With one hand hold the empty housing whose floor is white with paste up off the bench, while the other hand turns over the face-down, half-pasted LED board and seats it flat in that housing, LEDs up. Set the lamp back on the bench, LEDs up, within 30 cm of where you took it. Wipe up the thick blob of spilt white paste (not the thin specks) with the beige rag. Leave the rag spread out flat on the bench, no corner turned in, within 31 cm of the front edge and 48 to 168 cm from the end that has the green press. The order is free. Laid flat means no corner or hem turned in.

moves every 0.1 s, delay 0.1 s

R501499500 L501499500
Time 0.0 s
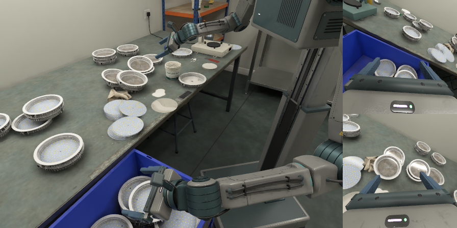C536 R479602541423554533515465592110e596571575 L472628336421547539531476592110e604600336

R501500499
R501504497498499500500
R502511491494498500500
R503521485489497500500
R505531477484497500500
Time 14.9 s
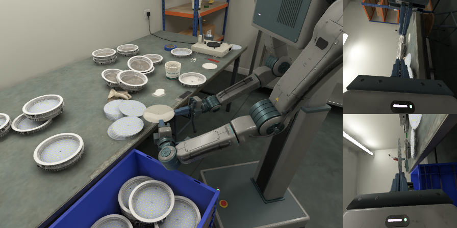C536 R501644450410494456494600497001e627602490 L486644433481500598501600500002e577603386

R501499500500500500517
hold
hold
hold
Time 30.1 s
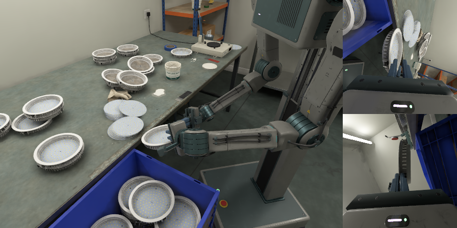C536 R503648431429482432510593464003e614605486 L496634401463554576473416547014e605609377

L516470462
L516470457
L515474460
R501498500 L512480467
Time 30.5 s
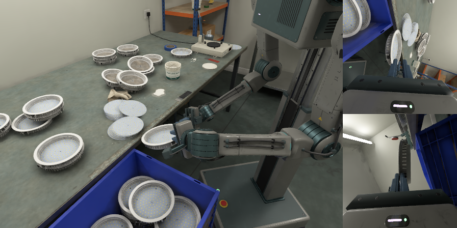C536 R504648431429481432510593464003e614605486 L501626390463554576473416547014e609608364

L508487478
L504492489
hold
hold
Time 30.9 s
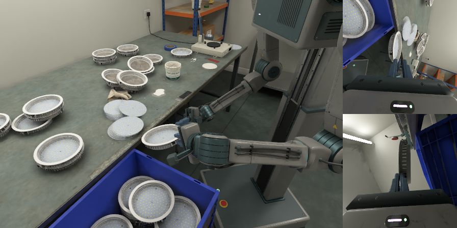C536 R504648430429482432510593464003e614605486 L504621381463554576473416547014e612606352

hold
hold
R502498503
R504497506500502501500
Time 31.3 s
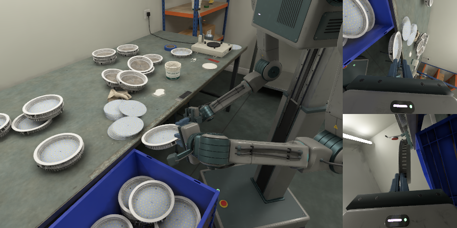C536 R504648431429482432510593464003e614605486 L504621381463554576473416547014e612606352

R506497511500504501500
R508496516501506501500
R510495522501508501500
R514495528501510500500
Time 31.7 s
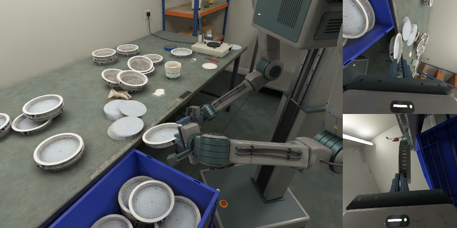C536 R505648433427482435508593465003e617605487 L504621381463554576473416547014e612606352

R516494534502512501500
R520494539502514501500
R521495544503515501500
R523495547503516501500
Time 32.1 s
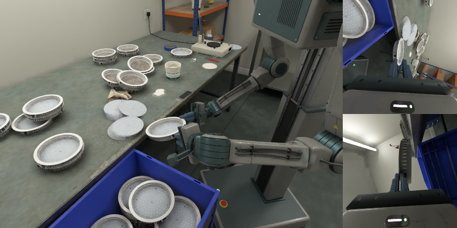C536 R509647443419484443505594467003e625602490 L504621381463554576473416547014e612606352

R524496550503516501500
R526497552503517501500
R527498553503517501500
R528500554505518500500
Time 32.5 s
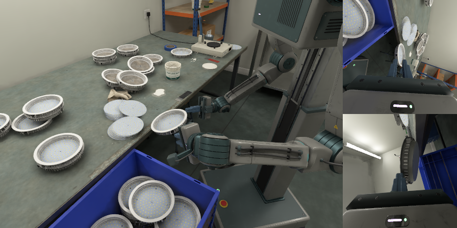C536 R517646460410486459498596471000e638597498 L504621381463554576473416547014e612606352

R523501546504515499500
R515501530
R507500514
L501499500
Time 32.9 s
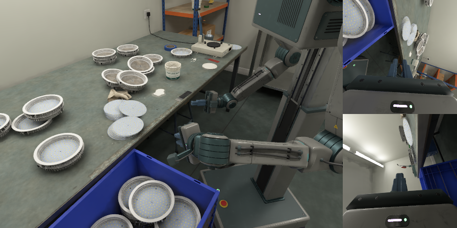C536 R524646474405488472495597475000e643593502 L504621381463554576473416547014e612606352

hold
hold
hold
hold
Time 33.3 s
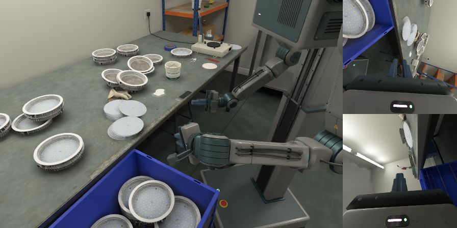C536 R524646474404488473495597475000e643593502 L504621380463554576473416547014e612606352

L500499501
R498500501501500499500
R495501502502501498500
R490502503504502496500
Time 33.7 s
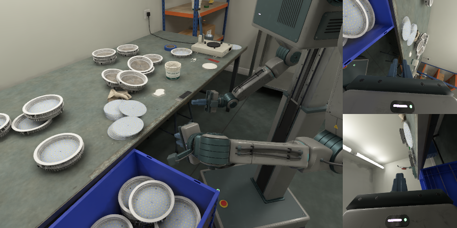C536 R524646474404488473495597475000e643593502 L504621381463554576473416547014e612606352

R485505505505503493500
R480507506507504490500
R476509507509505487500
R474510508511505485500
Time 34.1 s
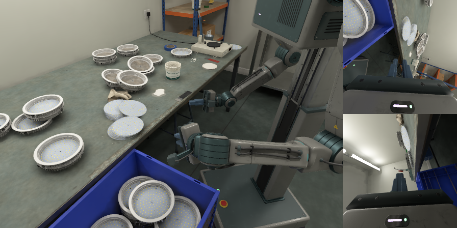C536 R519648475403495475500598481000e642594502 L504621381463554576473416547014e612606352

R473511507512504482500
R475512506513503480500
R478511504513501478500
R482510502513499477500
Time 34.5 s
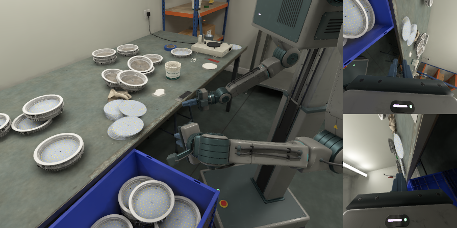C536 R511651477403516481517598493000e640595503 L504621381463554576473416547014e612606352

R486508499512496476500
R492506495512494476500
R497504492511491476500
R502501489509489477500
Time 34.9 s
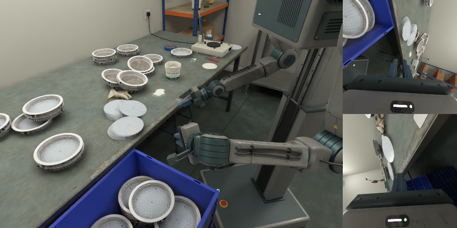C536 R505654477411542482541591508000e637597503 L504621381463554576473416547014e612606352

R507498488508487478500
R511495487507486480500
R513493487506485482500
R514492487504485484500
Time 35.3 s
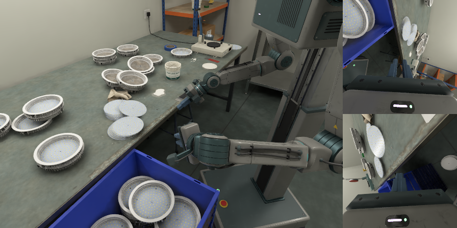C536 R507655473427564477560577523000e634598502 L504621381463554576473416547014e612606352

R514492488503487487500
R513492490502489489500
R511493493502491492500
R508494495501493495500
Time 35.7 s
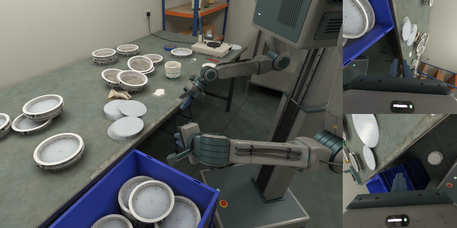C536 R511652469442576471567565536000e631599502 L504621381463554576473416547014e612606352

hold
hold
hold
hold
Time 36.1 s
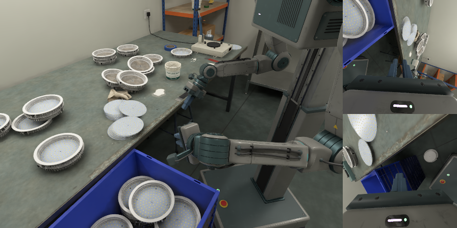C536 R513651468447579468567562541000e630600503 L504621381463554576473416547014e612606352

hold
hold
R501499501
hold
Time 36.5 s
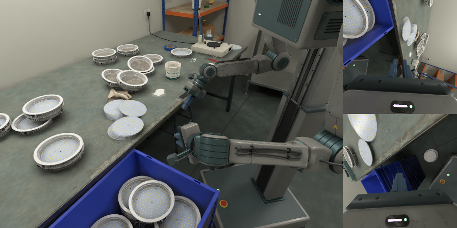C536 R513651468447579468567562541000e630600503 L504621381463554576473416547014e612606352

hold
R501499501499502499500 L505498502501496496513
R502499500497505497500 L508498503503493491500
R502499499493509495500 L512497504505489486500
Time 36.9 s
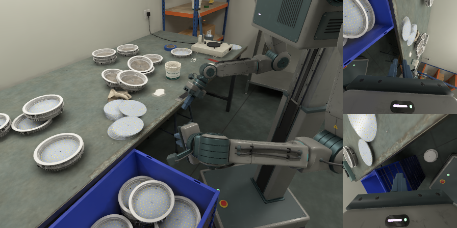C536 R513651468447579468568562540000e630600503 L504621381463554576473416546014e612606352

R503499498490513493500 L514497504506486483500
R503499498487516491500 L515497504506485482500
R503500498486517490500 L515498505506484481500
R502500498485518490500 L515498505507484481500
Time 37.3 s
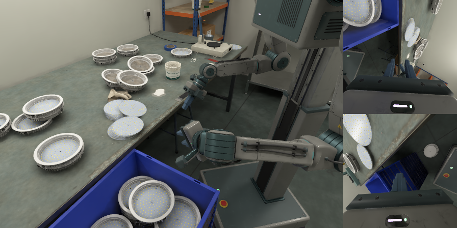C536 R513651468449579467576560526000e630600503 L507620382462555574453419536027e617606353

R502501498485519489500 L515499506507484481500
R502501498486519489500 L515498505507483482500
R503501497486519489500 L515499505507483482500
R503501497486518489500 L514498505507483482500
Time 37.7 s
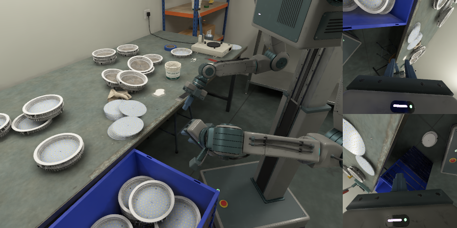C536 R514652467451580465585552500000e629600504 L512620383461558571432429520027e622606355

R503501497486519488500 L514499505508484482500
R502501498487519488500 L514498505508484483500
R502501498487519488500 L514499505508483483500
R502501498487518488500 L514499505508483483500
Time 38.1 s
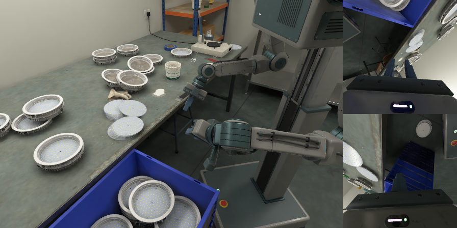C536 R514652466454581463589539475000e628601504 L516620385459560569418443500027e626606356

R502501497487518488500 L514498505508483483500
R502501497487519488500 L514498505508483483500
R502501497487519487500 L514498505508483483500
R502501497487519487500 L514499505508482483500
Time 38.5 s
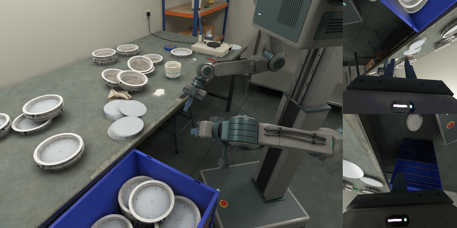C536 R515653465458581460585522453000e627601505 L520620386458561566410461479027e631605359

R502501498488519487500 L514499505508482484500
R502501498488519487500 L513499505509482484500
R502501497488519487500 L514499505509482484500
R502501497488519487500 L513499505509482484500
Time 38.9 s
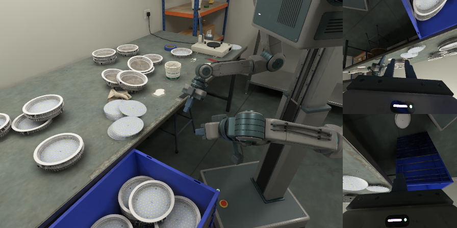C536 R515654464461582458575502434000e625602505 L525620388456563564411480458027e637605361

R502501497489519487500 L514499505509483484500
R502501498489519487500 L513498505509482484500
R502501498489519486500 L513498505510482484500
R502501497489519486500 L513498505510482485500
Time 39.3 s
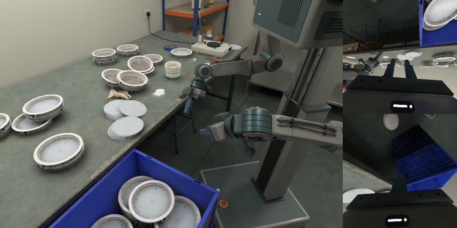C536 R516654463464582456558483421000e624602506 L529620390455565562420500441027e641604364

R502501497489519486500 L513499504510482485500
R502501497490519486500 L513499504509482485500
R503501497490519486500 L513498504509482485500
R503501498490519485500 L513499505510482485500
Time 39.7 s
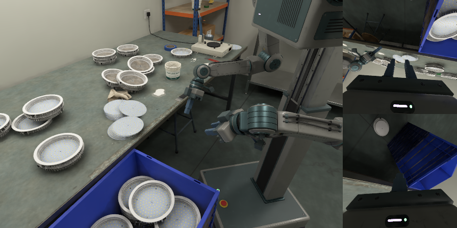C536 R516655462467582454536466413000e623603506 L533619391454565560435520427027e646603367

R502501498490519485500 L513499505510482485500
R502500498490519485500 L513499504510482486500
R502500497491519485500 L513499504510482486500
R502501497491519485500 L512498504510481486500
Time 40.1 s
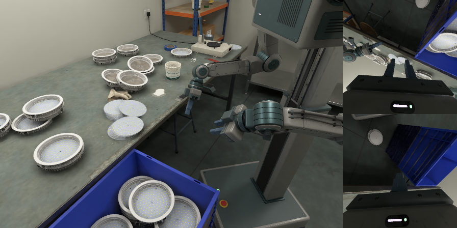C536 R517655462471582451511452413000e621603507 L536619392453567557455538419027e650601371

R502501497491519485500 L512498504510481486500
R502501497491518486500 L512498505510481486500
R502501498492517486500 L513499505511482486500
R502501498494514489500 L513499505511482486500
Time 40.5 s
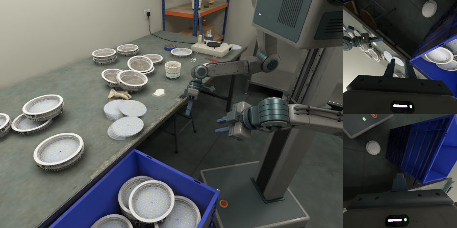C536 R517656461474582449484445418000e620603507 L540619394451568555480552417027e655599375

R501500498496510491500 L512499504511481486500
R501499499497506495500 L512499504511481486500
L512499504511481486500
L512499504511481486500
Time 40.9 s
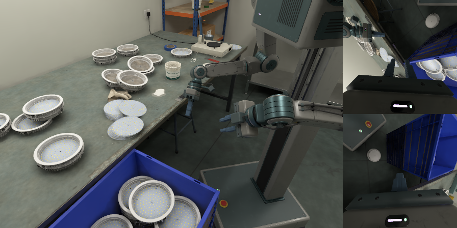C536 R518656460477582448467443425000e619604507 L544619395450569553505564423027e659597379

L512499504511481487500
L512499504510481487500
L512498504510482487500
L511498503510483488500
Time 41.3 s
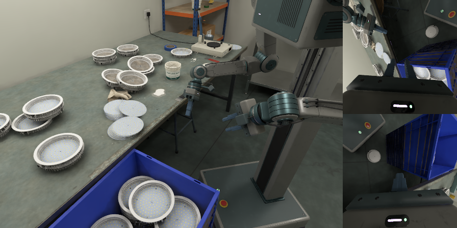C536 R518656460477582447466443425000e619604508 L548619397450570551531570435027e663595383

L509499503509485489500
L506499502506489493500
hold
hold
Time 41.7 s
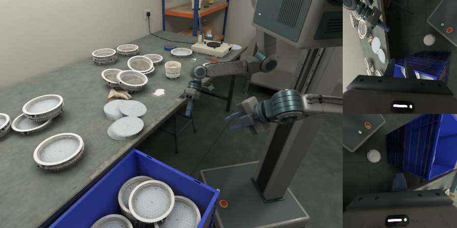C536 R518656460477582448466443425000e619604508 L551619398449571550549571449027e666593387

hold
hold
R500500499 L501500500
R500503499e500503499 L501503500e500503499
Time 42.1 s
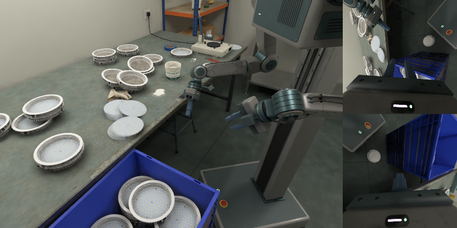C536 R518656460477582448466443425000e619604508 L551619398449571549551571451027e667592388

R500506500e500507499 L501506500e500507499
R501511500e500512500 L500511500e499513499
R500515500e500516500 L500515500e499517499
R501519500e500521500 L500519500e499521499
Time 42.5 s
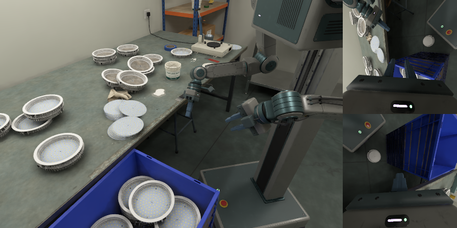C536 R518658460477582448466443425000e619605508 L551620398449571549551571451027e667594388

R500524500e500525500 L500524500e499525499
R500528500e500528499 L500528500e500528499
R500532500e500529499 L500532500e500529500
R500534500e499529499 L501534500e501529500
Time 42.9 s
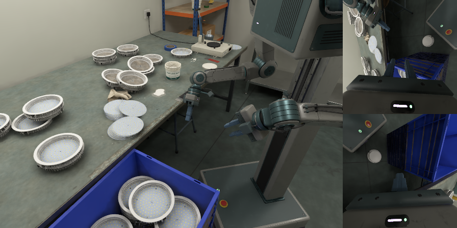C536 R518665460477582448466443425000e619613507 L551628398449571549551571451027e667601388

R501533500e500529499 L501533500e501529500
R501530500e500529499 L501530500e500529500
R501528500e500529500 L500528500e499529499
R500527500e500529500 L500527500e499529499
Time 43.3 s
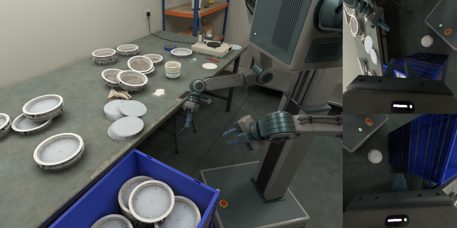C536 R518676460477582448466443425000e619622507 L551639398449571549551571451027e667610388

R500527500e500529500 L500528500e499529499
R500528500e500529500 L500529500e500529500
R500529500e500529499 L500529500e500529500
R500528500e500529500 L501528500e500529500
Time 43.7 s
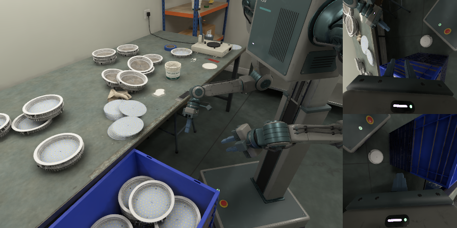C536 R518685460477582448466443425000e619631507 L551648398449571549551571451027e667620388

R500529500e500529500 L501528500e500529500
R500527500e500529500 L501528500e500529499
R501529500e500529500 L500529500e499529499
R500528500e500529500 L500528500e499529499
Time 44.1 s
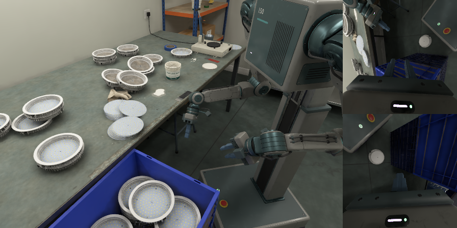C536 R518696460477582448466443425000e619643507 L551658398449571549551571451027e667631388

R501527500e500529500 L500527500e499529500
R500528500e500529500 L500528500e499529500
R500527500e500529500 L500528500e499529500
R500528500e500529500 L500528500e499529500
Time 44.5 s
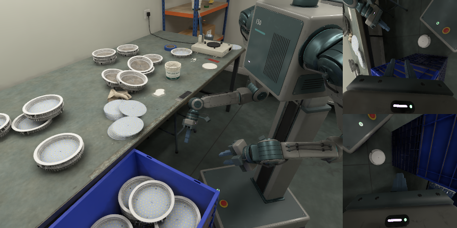C536 R518704460477582447466443425000e619650507 L551666398449571549551571451027e667638388

R500528500e500529500 L500528500e500529499
R500527500e500529500 L501527500e500529499
R501528500e500529500 L501528500e500529499
R501529500e500529500 L501529500e500529500
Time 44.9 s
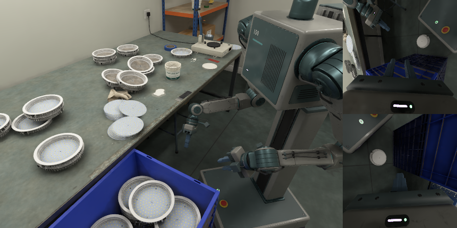C536 R518713460477582448466443425000e619659507 L551675398449571549551571451027e667647388

R501530500e500529499 L500530500e500529500
R500528500e500529500 L500528500e499529500
R500527500e500529500 L500527500e499529500
R500528500e500529500 L500528500e499529500
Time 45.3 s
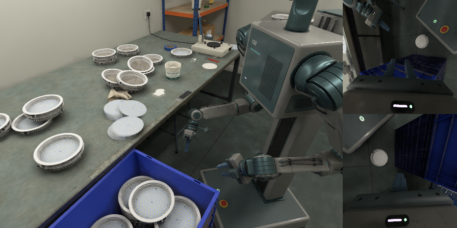C536 R518723460477582448466443425000e619668507 L551685398449571549551571451027e667657388

R500528500e500529500 L500528500e499529500
R500528500e500529500 L500528500e500529500
R500527500e500529500 L500528500e500529499
R500528500e500529500 L501528500e500529499
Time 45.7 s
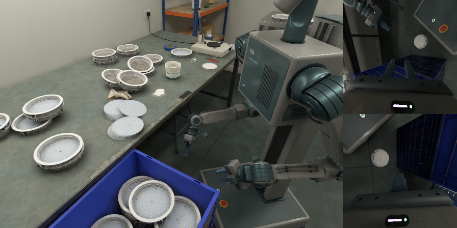C536 R518732460477582448466443425000e619677507 L551694398449571549551571451027e667666388

R500528500e500529500 L501528500e500529499
R500528500e500529500 L501528500e500529500
R500528500e500529500 L500528500e499529500
R500526500e500529500 L500526500e499529500
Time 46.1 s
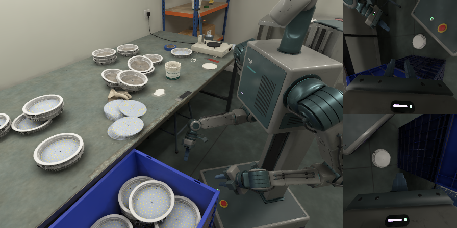C536 R518741460477582448466443425000e619687507 L551703398449571549551571451027e667675387

R500523500e500528500 L500523500e499530500
R500519500e501525500 L500519500e499526500
R501514500e501519500 L500514500e499520500
R501510500e500512500 L500509500e499513500
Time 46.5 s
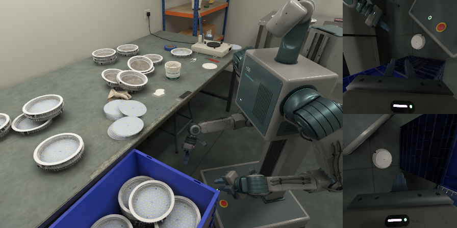C536 R518749460477582448466443425000e619696507 L551711398449571549551571451027e667684388

L500505500
hold
hold
hold
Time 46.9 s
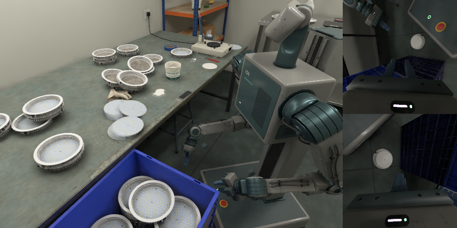C536 R518751460477582448466443425000e619699508 L551713398449571549551571451027e666687388

L501500500
hold
hold
R500501500 L500501500
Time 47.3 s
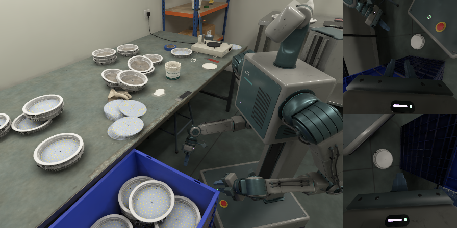C536 R518751460477582448466443425000e619699508 L551714398449571549551571451027e667687388

R500505500e500506500 L500505500e499506500
R500512500e500513500 L500512500e499513500
R500519500e500521500 L500519500e499522499
R500526500e500526499 L500526500e500526500
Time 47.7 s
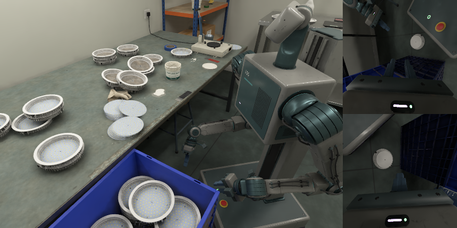C536 R518754460477582448466443425000e619702508 L551716398449571549551571451027e667690388

R500532500e499528499 L500533500e500528500
R500534500e499529499 L500534500e501528500
R500532500e499529499 L501532500e500528500
R500529500e500529499 L501529500e500529500
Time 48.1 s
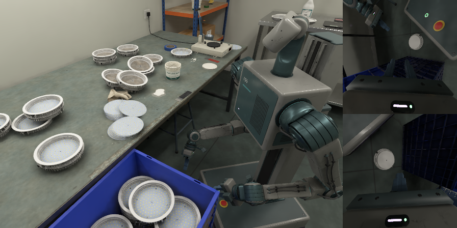C536 R518762460477582448466443425000e619708507 L551725398449571549551571451027e667697388

R500528500e500529500 L501528500e500529500
R500528500e500529500 L500528500e499529500
R500528500e500529500 L500528500e499529500
R500528500e500529500 L500528500e499529500
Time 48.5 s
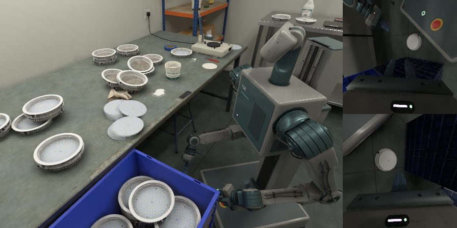C536 R518772460477582448466443425000e619718507 L551734398449571549551571451027e667706388

R500529500e500529500 L500529500e499529500
R500528500e500529500 L500528500e499529499
R500527500e500529500 L500527500e499529499
R500528500e500529500 L500528500e499529499
